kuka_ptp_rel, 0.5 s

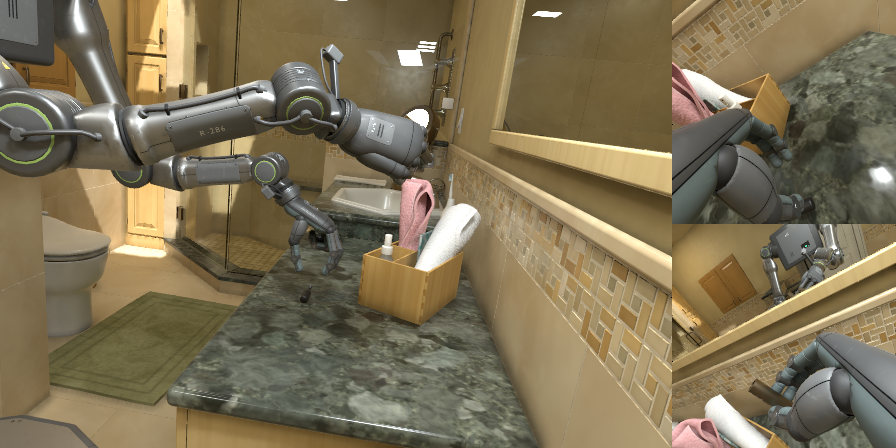R joints 45 -6 67 32 -46 42, 844 88 384, 16 88 -44, 98 -18 -1, 12, tips 19 40 148, 29 70 149, 8 70 149, -12 51 66, -26 50 60. L joints 16 11 85 8 -61 11, 674 308 96, 3 -5 -100, -100 -9 -3, 44, tips 18 -25 148, 28 -86 149, 8 -87 149, -11 -48 78, -25 -47 70. Torso joints 847. Camera 831 -727 453, -11 97 -23, 99 13 10

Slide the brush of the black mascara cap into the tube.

R: GRIP(0.0)
L: PTP_REL {A1 -0.20, A2 -0.50, A3 -6.79, A4 -0.47, A5 5.66, A6 -3.35}
L: GRIP(44.5)
